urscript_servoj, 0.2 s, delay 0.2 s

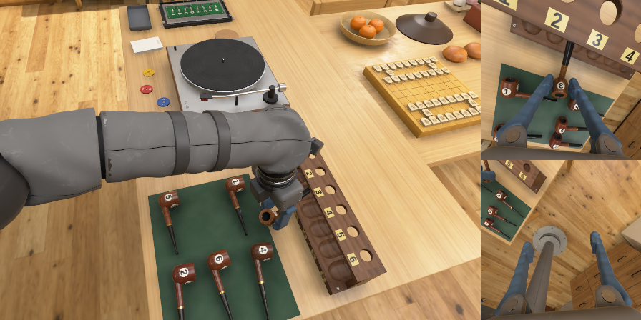R joints 95 37 -89 102 132 -114 90, 519 -149 286, 0 0 -100, 21 -98 0, 124. L joints 76 17 -97 49 113 -78 -152, 686 144 49, 6 -11 -99, -44 -90 7, 34. Camera 426 80 596, 49 30 -82, 59 -81 5
servoj([1.6624, 0.6459, -1.5549, 1.7744, 2.3125, -1.9895, 1.5772]) # right
rq_move(0) # right
servoj([1.3288, 0.3000, -1.6983, 0.8568, 1.9731, -1.3649, -2.6467]) # left
rq_move(186) # left

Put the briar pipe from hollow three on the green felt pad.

servoj([1.3627, 0.2734, -1.7269, 0.7421, 2.1902, -1.5325, -2.3860]) # left
rq_move(255) # left
